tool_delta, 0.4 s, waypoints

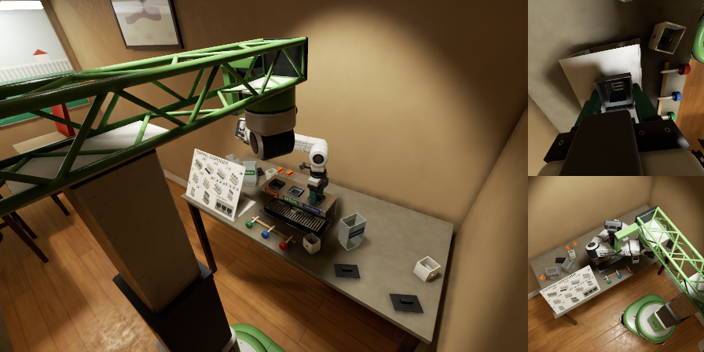R 191 711 861, 0 100 0, -62 0 -79, 57. Base. Camera 890, -4 55 83, 100 8 0

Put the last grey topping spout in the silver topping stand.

R501500509500500500490 B500500500
